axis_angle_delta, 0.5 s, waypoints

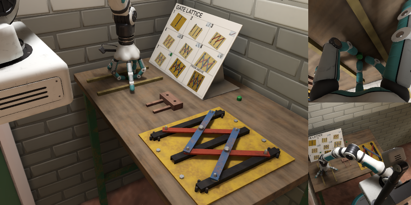R 535 376 4, 0 0 -100, 100 -8 0, 29, tips 0 -22 132, 112 -36 130, 13 18 133, -14 18 133, -112 -37 129. Base. Camera 40 -538 512, 48 71 -52, 83 -56 0

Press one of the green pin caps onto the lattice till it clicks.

position: 0.0 0.0 0.0; gripper: 1.3; thumb: 0.0 0.8 0.0; index: 0.0 0.0 0.0; middle: -0.5 -0.7 0.0; ring: 0.5 -0.7 0.0; little: 0.0 0.0 0.0
